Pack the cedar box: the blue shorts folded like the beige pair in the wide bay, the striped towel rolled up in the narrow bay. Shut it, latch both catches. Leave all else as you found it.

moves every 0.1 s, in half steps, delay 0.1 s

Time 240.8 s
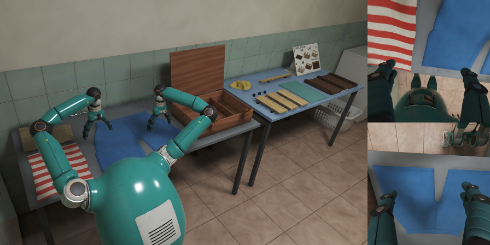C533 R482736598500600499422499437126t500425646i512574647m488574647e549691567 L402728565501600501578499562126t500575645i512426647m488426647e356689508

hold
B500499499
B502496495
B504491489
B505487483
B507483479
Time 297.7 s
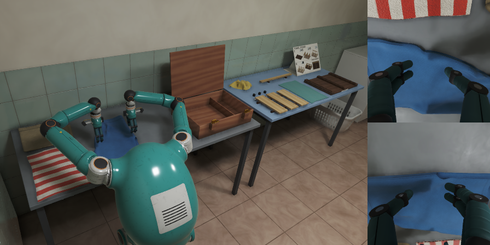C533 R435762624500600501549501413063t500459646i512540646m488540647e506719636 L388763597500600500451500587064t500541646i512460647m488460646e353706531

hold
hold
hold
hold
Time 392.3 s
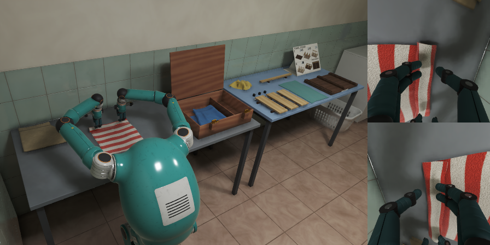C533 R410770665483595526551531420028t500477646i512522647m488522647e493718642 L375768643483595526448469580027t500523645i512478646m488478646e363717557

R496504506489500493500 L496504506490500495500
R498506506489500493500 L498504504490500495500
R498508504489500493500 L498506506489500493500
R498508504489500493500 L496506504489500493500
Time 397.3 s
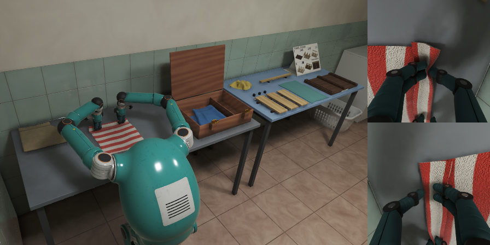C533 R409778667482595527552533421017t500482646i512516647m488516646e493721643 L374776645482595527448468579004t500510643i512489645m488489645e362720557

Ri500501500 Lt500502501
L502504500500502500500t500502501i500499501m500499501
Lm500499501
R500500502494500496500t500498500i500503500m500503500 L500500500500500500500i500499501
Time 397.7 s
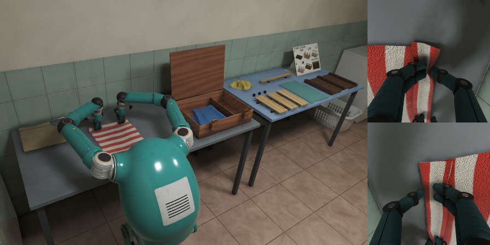C533 R408778667482595527552532421017t500482646i512516646m488517646e493720643 L374776645482595527449467580007t500512644i512488646m488488646e362720557

R498500504483502489500i500504501
R496502506477502484500i500503500
R494504506475500482500t500499500i500501500
R496504506473500484500 Lt500501501
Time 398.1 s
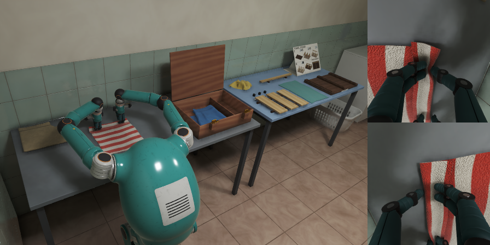C533 R408778668493599512554514417021t500480646i512519647m488519646e483722639 L374776645482595527449468579008t500513645i512488646m488488646e362720557

R496504506475500486500
R498504504483500487500
R498502500492500495500
Lt500499500
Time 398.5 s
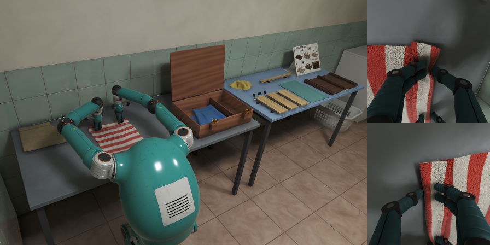C533 R407779669501600498554498416022t500480646i512519646m488519646e471725632 L374776645482595527449468579009t500514646i512488646m488488646e362720557

hold
hold
hold
R502502500502500500500t500506500i500495500m500496500
R504502498
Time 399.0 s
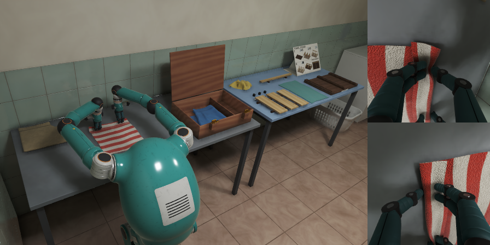C533 R408779669501600498554498416022t500480646i512519646m488519646e472725633 L374776645482595527449468579008t500513645i512488646m488488646e362720557

R504502498502502500500
R504500498504502502500i500496500m500496500
R502500498510500505500t500504498i500497499m500498499
R502500498515500509500t500512495i500492497m500492497
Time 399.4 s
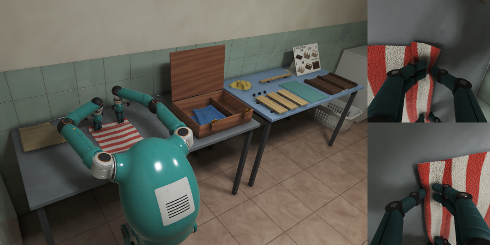C533 R408779668500600502554501416011t500486646i512514647m488514646e477724636 L374776645482595527449468579008t500513645i512488646m488488646e362720557

R502498496521500513500t500518492i500488495m500488496
R502496496525500516500t500513494i500491496m500491497
R504496496527498518500t500506497i500494498m500495498
R504498496527498518500t500504498i500496499m500498499
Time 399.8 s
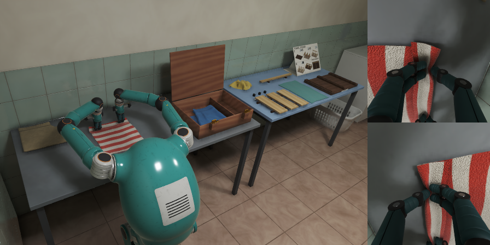C533 R409778668489598518553521418000t500494642i512509644m488509644e489722642 L374776645482595527449468579008t500513645i512488646m488488646e362720557

R502498496517500511500t500502500i500498500m500499500
Rt500501500i500499500m500500501
R500500500500500500500t500500501i500500501m500501501
Rt500499501
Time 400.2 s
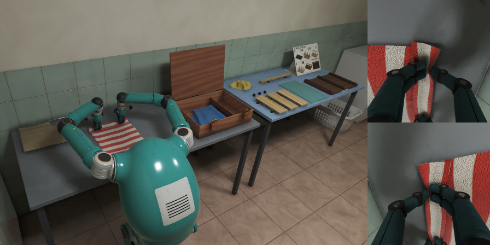C533 R409778667483594528551533421000t500493644i512510646m488510645e493721643 L374776645482595527449468579008t500513645i512488646m488487646e362720557

Rt500501500i500499500m500499500 Lt500498499i500502499m500501500
Rt500510496i500492497m500493498 Lt500490496i500508497m500508498
Rt500519490i500485493m500486494 Lt500481490i500515493m500515494
Rt500522487i500481491m500482492 Lt500476486i500519491m500519491
Rt500522487 Lm500517492
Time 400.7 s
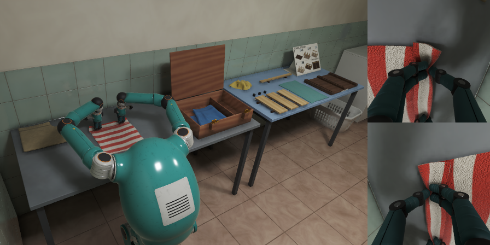C533 R409778667483594528551533421000t500495644i512508645m488508645e493721643 L374776645482595527449468579000t500507643i512493644m488492645e362720557

Rm500483492
Ri500482491
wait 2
R500498498511500507500e514492505 L502500496510500505500
R502496496519500513500 L503498492521500513500
R503494492523500516500 L503494490525500516500
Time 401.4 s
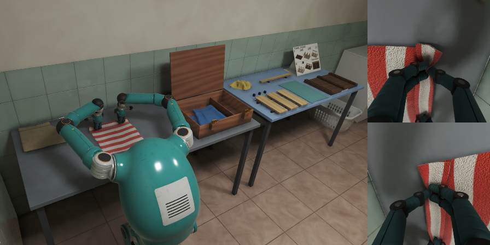C533 R409778667478591535549541423000t500495644i512508645m488508645e496720644 L374776644478591534450459577000t500507643i512493644m488493645e360719554

R505492492525500518500 L505492492527500516500
R507494491527500516500 L505494492527500516500
R507494489527500516500t500522486 L507496487527500516500
R507496487525498516500 L507496487525500516500e489494483
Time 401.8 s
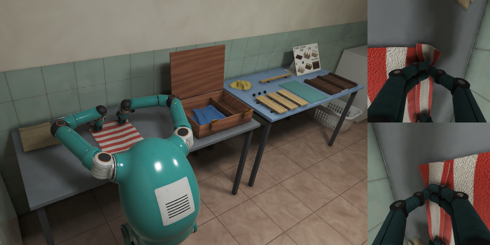C533 R410776665467579552543561434000t500495644i512507645m488508645e503720645 L375774642467579552457439566000t500507643i512493644m488493644e356719549

R509498487523498514500 L509498487523500514500
R509500487519500511500 L509498487519500511500
R507502487513500509500e508500501 L507502485513500507500
R507502487511500507500 L507502487510500505500
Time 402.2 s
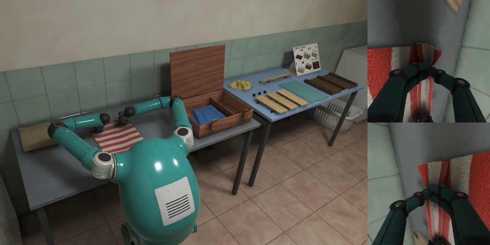C533 R412776662460568562537574443000t500495644i512507645m488507645e506720646 L377774640460568562463426557000t500507643i512494644m488493644e354719546

R507500489508500505500 L507502489508500505500
L506500494
L502500498
hold
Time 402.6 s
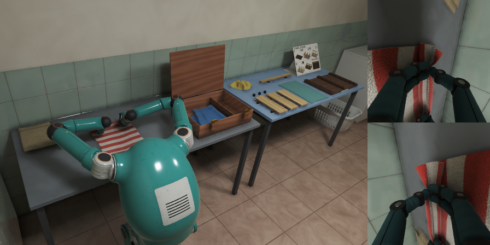C533 R413776661458564564535577446000t500495644i512507645m488507645e506721646 L378774638458564564465423554000t500507643i512494644m488493644e354720546

R500500498
hold
R502500496 L502500498
R504500494 L504498494
R507498491 L505498490
R509496487 L507498487
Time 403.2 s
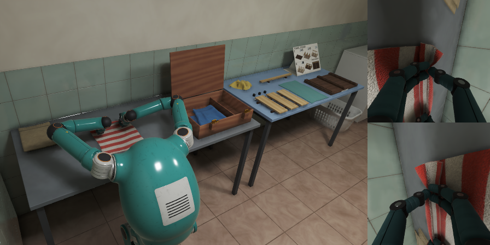C533 R413776660458564564535576446000t500495644i512507645m488507645e507721646 L378774637458564564465423554000t500507643i512494644m488493644e353720545

R509498485 L509498485
R509500485 L509500485
R509502485 L509500485
R509502485 L509502485
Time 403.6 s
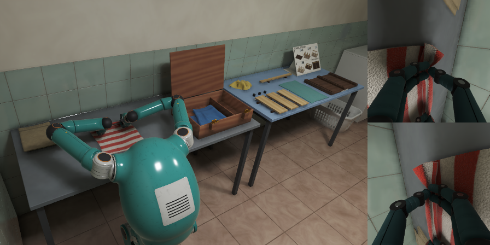C533 R416775657458564564535577446000t500495644i512507645m488507645e507720646 L380774634458564564465423554000t500507643i512494644m488493644e353720545

R509502487 L509502485
R507502489 L507502487
R505502492 L505502492
R504502494 L504504494
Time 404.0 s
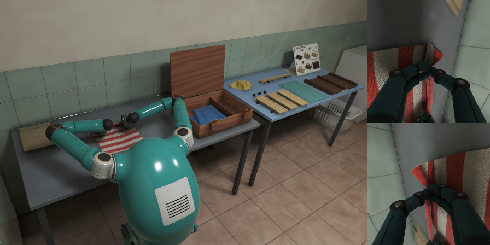C533 R417776654458564564535577446000t500495644i512507645m488507645e508720646 L382774631458564564465423554000t500507643i512494644m488493644e353720544

hold
hold
L500500500
Le502490500
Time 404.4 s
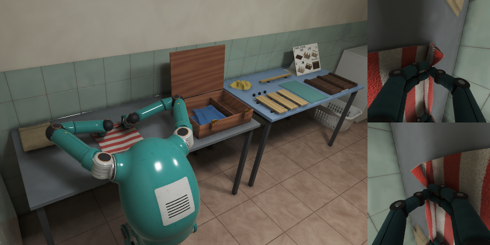C533 R418776654458564564535576446000t500495644i512507645m488507645e508721646 L382775631458564564465423554000t500507643i512494644m488493644e353720544

hold
hold
L500498500
hold
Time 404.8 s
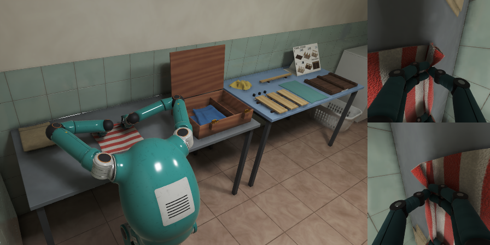C533 R418776654458564564535576446000t500495644i512507645m488507645e508721646 L383774631458564564465423554000t500507643i512494644m488493644e353719544

R504504496t500518489i500485493m500486493 L502502496498500500500t500482490i500512494m500512494
R507506487496502498500t500504496i500497498m500498498 L507504491496500498500t500496497i500501499m500501499
R509504487487502493500t500486501i500511501m500511501 L507502489489500493500t500512502i500487502m500488502
R507500491479500487500t500480502i500517502m500516502e502480496 L505498492479500487500t500518502i500483502m500483502
R506496496475500484500t500478502i500518501m500518502 L502496494473500484500t500520503i500482502m500482502
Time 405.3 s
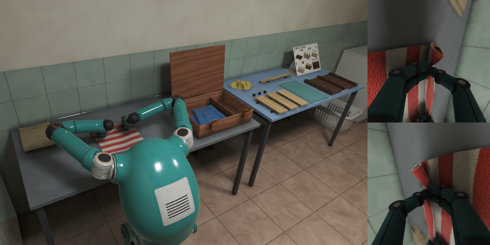C533 R419777651461570560537571441004t500490643i512511645m488511645e508719646 L384775629461570560462428559006t500511643i512488645m488489645e353717544

R504496496471500482500t500488501i500511501m500510501 L504498496471500482500t500511501i500490501m500490501
R504500494469500480500t500496500i500504500 L504500494469500480500t500503500i500496500
R502496494469500480500t500501500 L504496496469500480500
R502496494471500482500i500499500 L502496496471500482500t500499500i500501500
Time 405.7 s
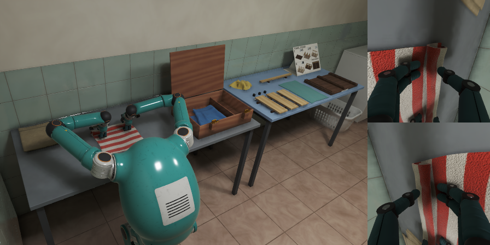C533 R420776650473586543546551427034t500474645i512525647m488524646e507716645 L385775627472586543453449572033t500526645i512475646m488476647e354714545

R502496496473500484500 L502494496475500484500
R504496496477500486500 L502494496477500486500m500501500
R504494496479500487500 L502494496479500487500
R502490498481500487500 L502490498479500487500
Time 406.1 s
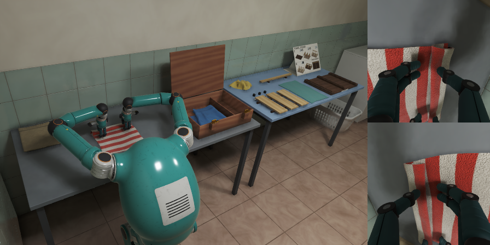C533 R421775648483595525551530420032t500475645i512524646m488524646e504716645 L386774626484595525448470580032t500525645i512476646m488476647e356714548

R500486500481500487500 L500486500481500487500
R499482508481500487500 L494484504481500489500
R499480520481500487500 L485482511481500489500
R498484532481500487500 L475482520481500489500
